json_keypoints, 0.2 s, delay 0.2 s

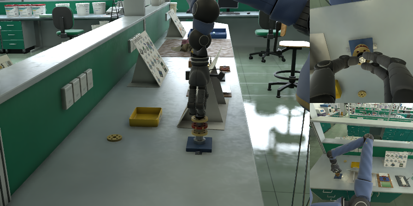R 585 -28 124, 0 1 -100, 45 89 1, 5, tips 0 -17 159, 15 12 161, -15 10 161. Camera 898 1280 590, -11 -95 -30, -99 12 -3
{"arm": {"points": [585.4, -29.0, 244.4, 579.4, -38.9, 124.3, 590.7, -16.3, 124.5], "thumb": [0.0, -16.8, 159.2], "index": [15.2, 11.9, 160.9], "middle": [-15.2, 10.0, 160.5]}}

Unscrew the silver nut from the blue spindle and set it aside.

{"arm": {"points": [586.7, -29.9, 243.7, 589.6, -38.6, 123.6, 583.5, -19.6, 123.7], "thumb": [0.0, -10.8, 156.1], "index": [15.2, 8.2, 158.4], "middle": [-15.2, 8.7, 158.6]}}
